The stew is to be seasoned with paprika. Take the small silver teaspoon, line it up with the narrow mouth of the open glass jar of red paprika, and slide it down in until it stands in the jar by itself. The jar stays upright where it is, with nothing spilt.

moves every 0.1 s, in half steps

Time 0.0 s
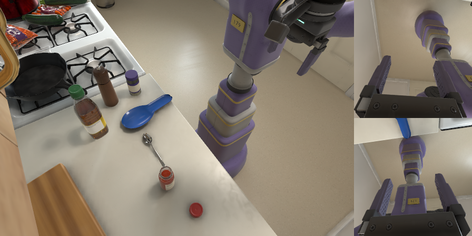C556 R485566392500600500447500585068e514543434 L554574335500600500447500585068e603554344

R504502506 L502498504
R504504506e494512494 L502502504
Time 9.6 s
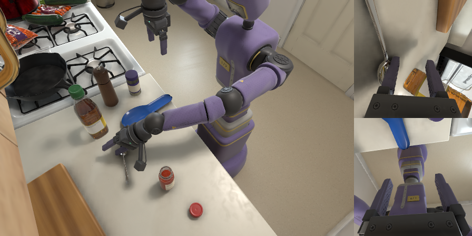C556 R484609392500600500447500585068e502588439 L446659328421559483441419493042e538624351

L541502525494526474500
L539502520492526473500
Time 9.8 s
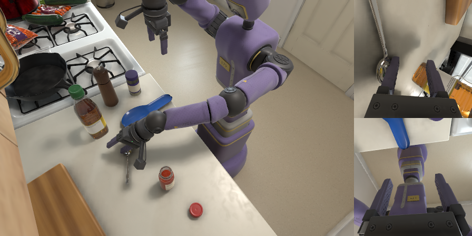C556 R485609392500600500447500585068e503588439 L450659330426566489433426501043e540622349

L537504516488526473500
L535504514486526475500
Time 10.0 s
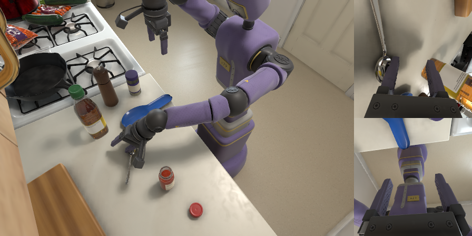C556 R485609392500600500447500585068e503588439 L453660331432573493427433512042e541621349

L533504512486524475500
L533504510483522477500
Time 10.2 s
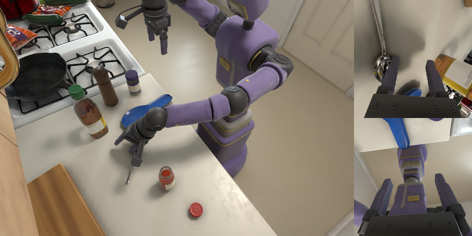C556 R484609392500600500447500585068e503588439 L456660332438579494423441522043e541621349

L534504508481522477500
L532506506481522477500
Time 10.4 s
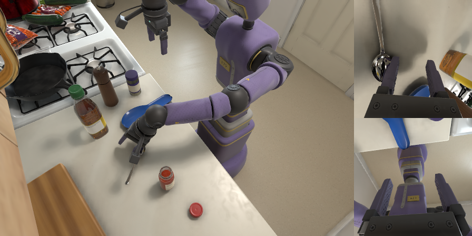C556 R485609392500600500447500585068e503588439 L459661332445583493420450533043e541620349

L528506504479520477500
L526506504479518477500
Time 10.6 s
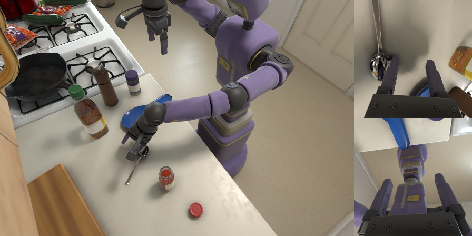C556 R484609392500600500447500585068e503588439 L461662332452587490419460543043e540619350

L522504503483514483500
L518500503489510489500
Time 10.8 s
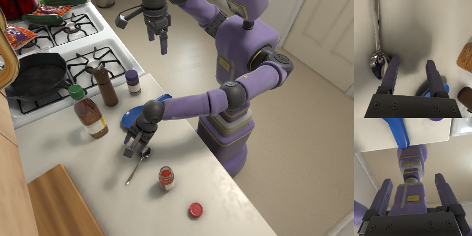C556 R484609392500600500447500585068e503588439 L463662332456589488419467549043e539618351

L516490501492504494500
L516478501494500494500
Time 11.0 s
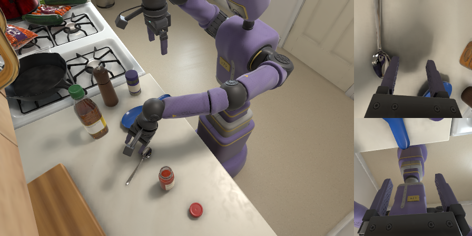C556 R485609392500600500447500585068e503588439 L464661332459590486419471551043e539618351

L526470500491500485500
L538470496487500477500
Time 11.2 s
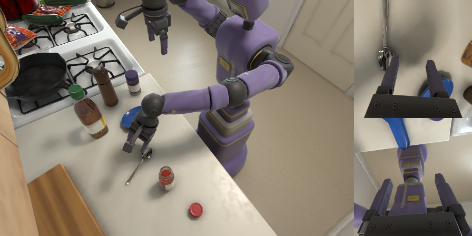C556 R485609392500600500447500585068e503588439 L467657331465592482417478552043e539616352

L545482493484500475500
L547496491484500473500
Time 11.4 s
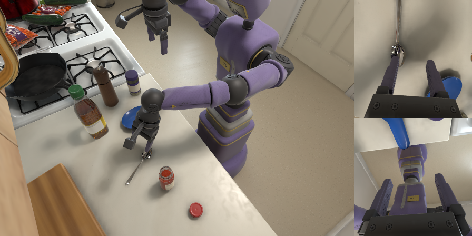C556 R485609392500600500447500585068e503588439 L471656330474594476416490553043e539613353

L539502492487498479500e491492513
L526502498491498487500e493496510
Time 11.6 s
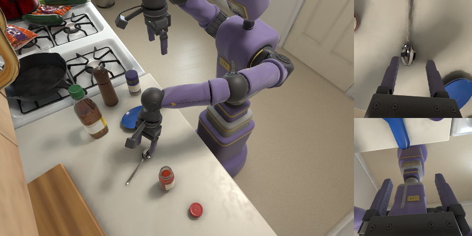C556 R484609392500600500447500585068e503588439 L474656329480594472415498553043e539612353

L516500501494500494500
hold
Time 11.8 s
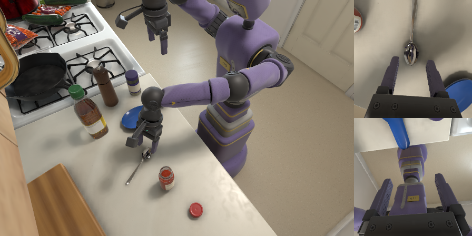C556 R484609392500600500447500585068e502588439 L475657329482594471415500553043e540611353

hold
hold
hold
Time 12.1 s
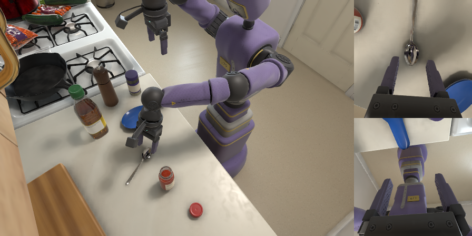C556 R484609392500600500447500585068e502588439 L475657329482594471415500553043e540611353

L504506502500498500500
L502512498
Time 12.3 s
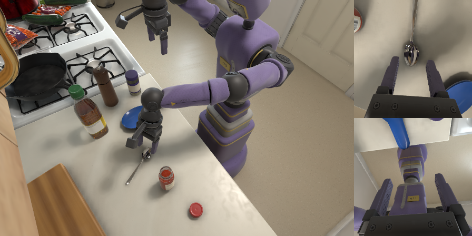C556 R485609392500600500447500585068e502588439 L475658328483594471415500552043e539612354

L500520496500496500500
L500526496500494500500
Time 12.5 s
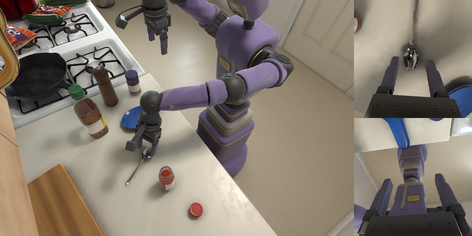C556 R484609392500600500447500585068e502588439 L474660327483594471414501551043e538614354

L500524496500496502500
L502520496500498502500
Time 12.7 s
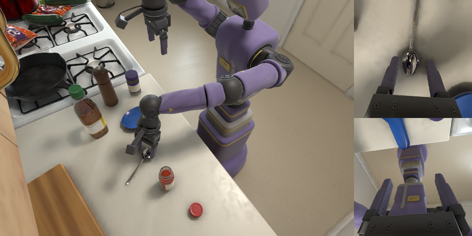C556 R484609392500600500447500585068e502588439 L474663326483594471413500550043e537616355

L504514498
L504508502
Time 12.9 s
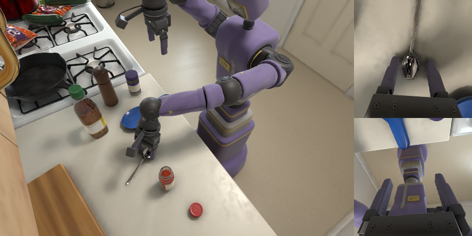C556 R485609392500600500447500585068e502588439 L473665326483594471413500549043e537617355

hold
hold
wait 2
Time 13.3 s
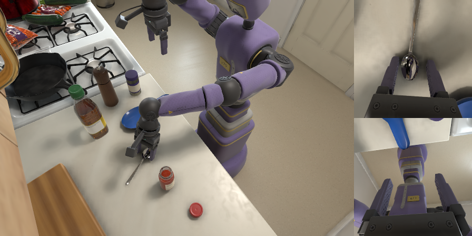C556 R484609392500600500447500585068e502588439 L473665326483594471413500549043e536618355

L508500502500498500460
L508500502500498500460
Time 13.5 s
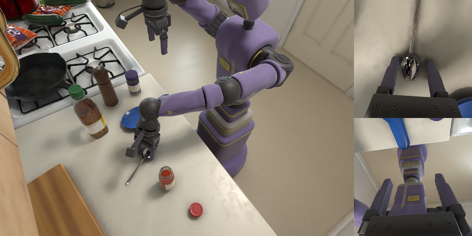C556 R485609392500600500447500585068e502588439 L473665326483594471413500549043e536618355

L508500504500500500460
L508500504500500500461
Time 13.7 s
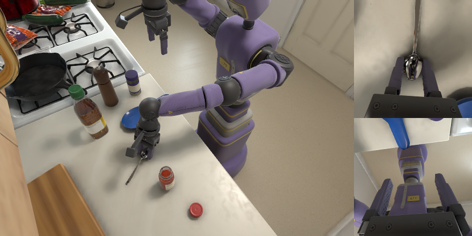C556 R484609392500600500447500585068e502588439 L473665326483594471413500549028e536618355

hold
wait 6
L512488507502498502500
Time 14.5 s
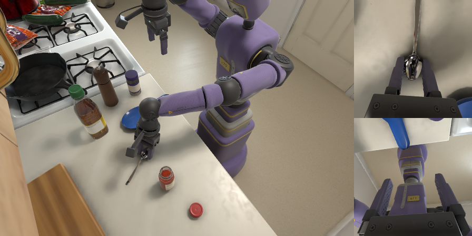C556 R484609392500600500447500585068e502588439 L473665326483594471413500549028e536618355

L515476511504496502500
L515464517512488507500
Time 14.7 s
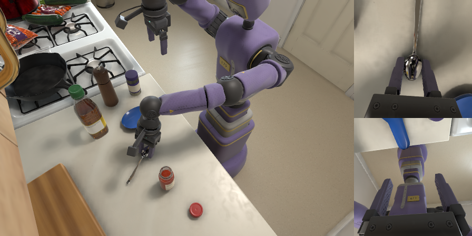C556 R484609392500600500447500585068e502588439 L474662327483594472412498547028e538616354

L513460521519478511500
L513460519523474513500
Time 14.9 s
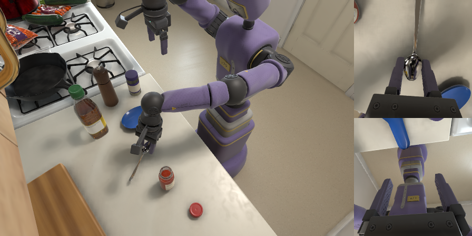C556 R485609392500600500447500585068e502588439 L475658329481596477409491540028e539613353

L513462517523474515500
L515464517523474515500
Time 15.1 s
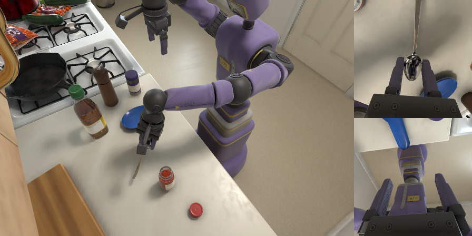C556 R484609392500600500447500585068e502588439 L476654330478596484406483529028e542611351

L515464515523474513500
L513464513523476513500e512484495
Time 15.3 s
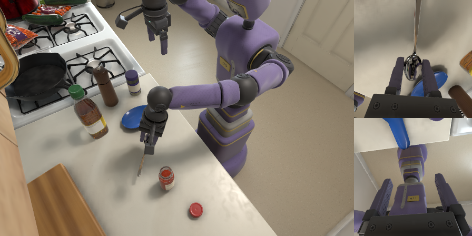C556 R485609392500600500447500585068e502588439 L477650331474596490405476518028e545609349

L511464511523476513500e514486495
L511464509523474513500
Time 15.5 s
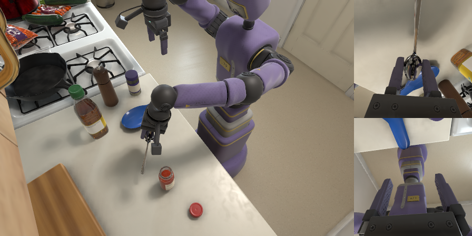C556 R485609392500600500447500585068e502588439 L478646332469595496405470506028e547606348

L511464509523474513500
L508462506523474513500
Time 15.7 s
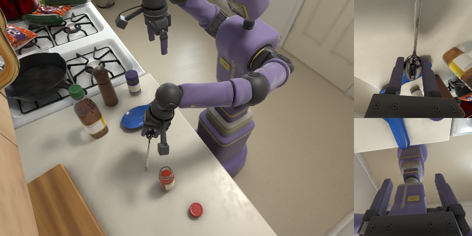C556 R485609392500600500447500585068e502588439 L479642333465594501407465494028e550605346

L506462502523474513500
L506460500521476513500
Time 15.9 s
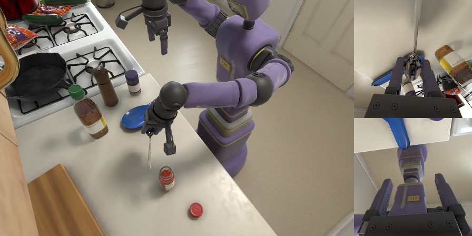C556 R485609392500600500447500585068e502588439 L479638333460591506410461481028e552605345

L506460500521476513500
L504460498523474513500
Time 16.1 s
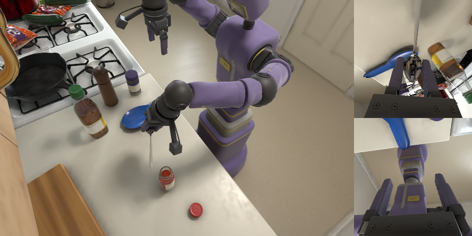C556 R485609392500600500447500585068e502588439 L479633332455589509414459469028e554604344

L502460496523474515500
L502460494521474515500
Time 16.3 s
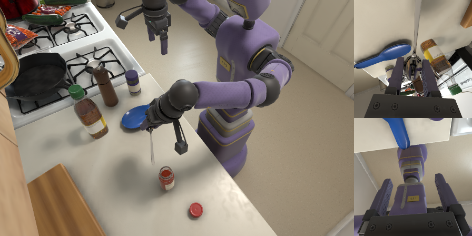C556 R485609392500600500447500585068e502588439 L479629331448585513420458457028e556603343

L502460492521474513500
L503460490523476513500
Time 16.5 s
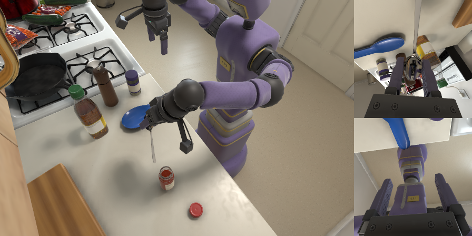C556 R485609392500600500447500585068e502588439 L479624330443581514427458446028e557603343

L503462490523476513500
L503464488521474513500
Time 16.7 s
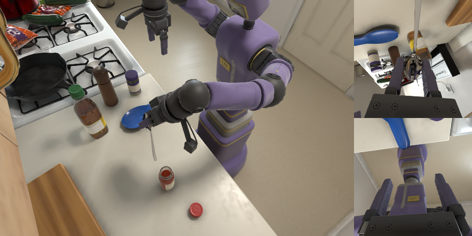C556 R485609392500600500447500585068e502588439 L479620328438577516435460436028e558603342

L505464484523474513500
L507468482523474515500
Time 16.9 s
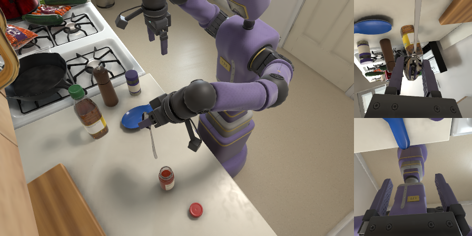C556 R485609392500600500447500585068e502588439 L479616326432572516444463426028e559602342

L507472480521474515500
L509474479521474513500
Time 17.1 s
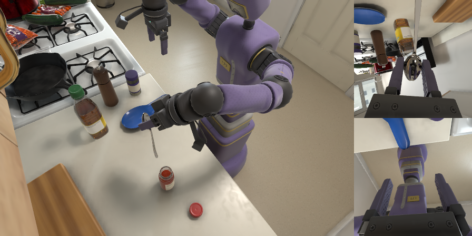C556 R485609392500600500447500585068e502588439 L480613323427566515454467418028e562602341

L511478477523474513500
L514482473523476513500e512502495
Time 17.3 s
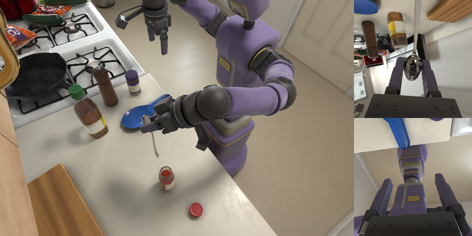C556 R485609392500600500447500585068e502588439 L481611320422561513464473411028e564603339

L518484469521476513500
L522488465521474513500
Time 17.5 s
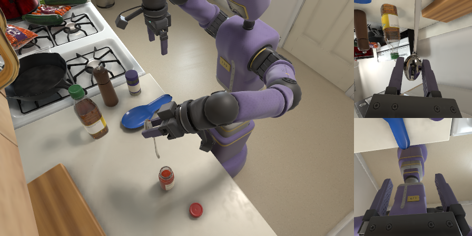C556 R485609392500600500447500585068e502588439 L482609316418556511473479406028e567603338

L524494461521474513500
L529500458521474513500
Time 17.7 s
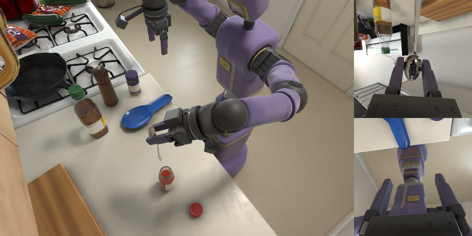C556 R485609392500600500447500585068e502588439 L485608311414551507484486402028e571604337

L529502458519476513500
L524504465513484509500
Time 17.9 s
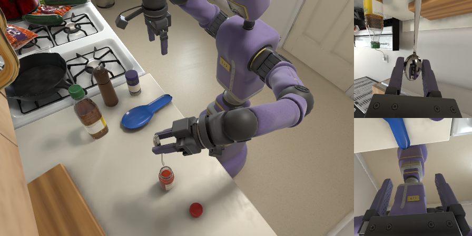C556 R485609392500600500447500585068e502588439 L488609306411546503494494400028e574606335

L517504479506494504500
L508502493502498500500
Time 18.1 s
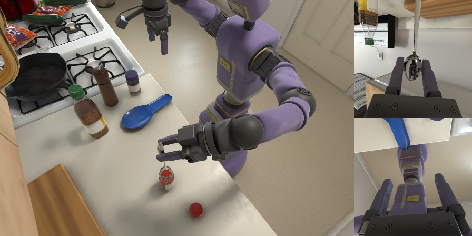C556 R485609392500600500447500585068e502588439 L490609303410544502497496400028e575607334

hold
hold
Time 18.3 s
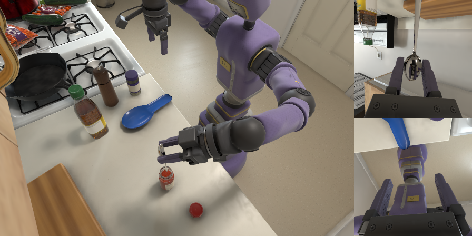C556 R485609392500600500447500585068e502588439 L490609302411545501497497400028e575607334

hold
L502504506
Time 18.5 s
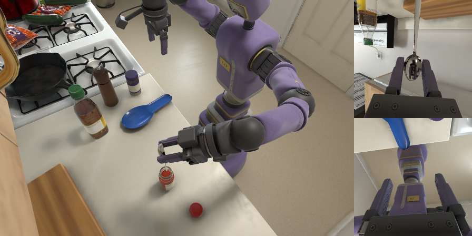C556 R485609392500600500447500585068e502588439 L490609302411545501497497400028e575607334

L500512508
L500522508
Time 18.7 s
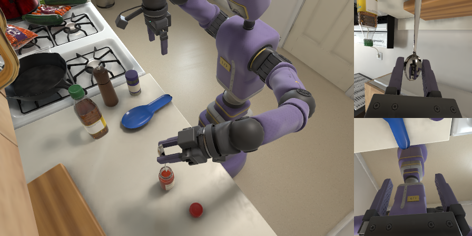C556 R485609392500600500447500585068e502588439 L489611302411545501497497400028e575608334

L500532506
L502540506
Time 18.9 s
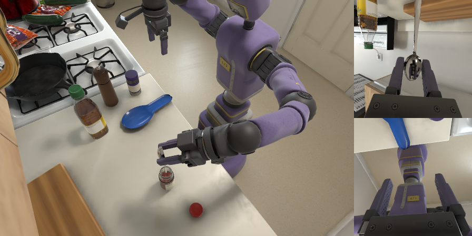C556 R485609392500600500447500585068e502588439 L489614303411545501497497400028e576609333

L504542506
L504544506
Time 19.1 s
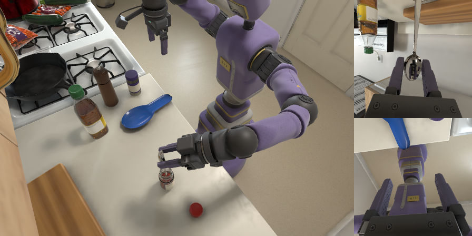C556 R485609392500600500447500585068e502588439 L489619303411545501497497400028e578612332

L502544506
L502544504500500500500
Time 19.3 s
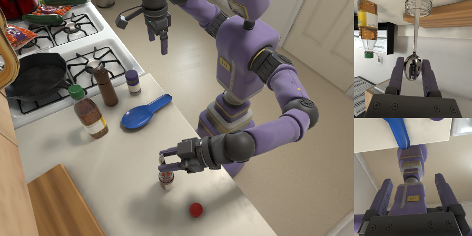C556 R485609392500600500447500585068e502588439 L489624303411545501497497400028e579614331

L502542504e496514496
L502538504
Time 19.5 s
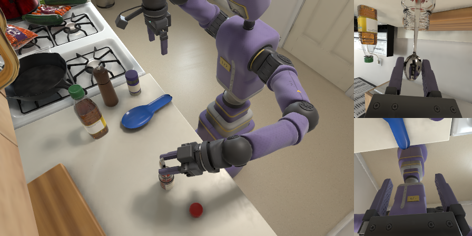C556 R485609392500600500447500585068e502588439 L489630303411545501497497400028e580616331

L502532506
L504526506
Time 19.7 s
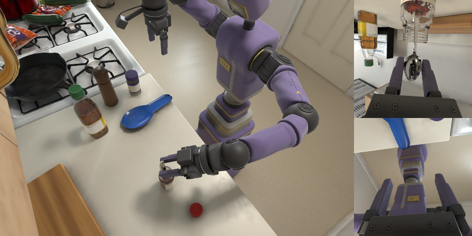C556 R485609392500600500447500585068e502588439 L489633303411545501497497400028e581617331

L504518504
L502512504
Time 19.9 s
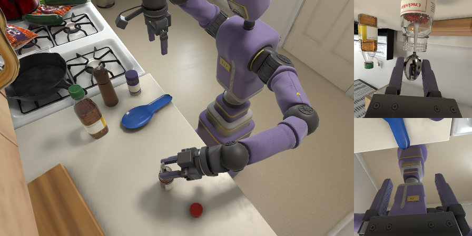C556 R485609392500600500447500585068e502588439 L489636303410545501497497400028e581618330

L500506506
L502502506
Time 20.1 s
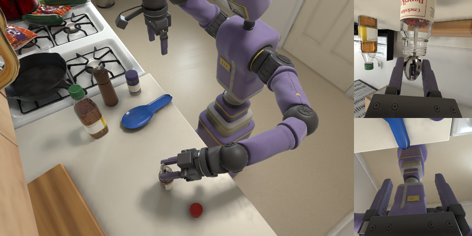C556 R485609392500600500447500585068e502588439 L489637303411545501497497400028e581619330

hold
L502498504
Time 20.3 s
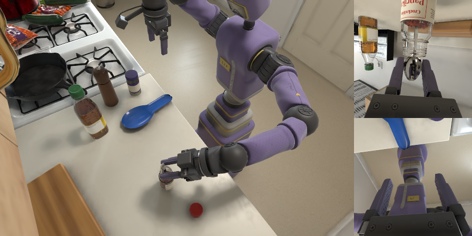C556 R485609392500600500447500585068e502588439 L489637303411545501497497400028e581619330

hold
hold
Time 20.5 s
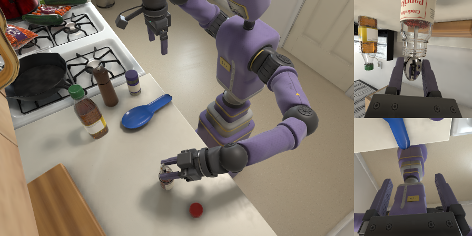C556 R485609392500600500447500585068e502588439 L489637303411545501497497400028e581619330

hold
hold
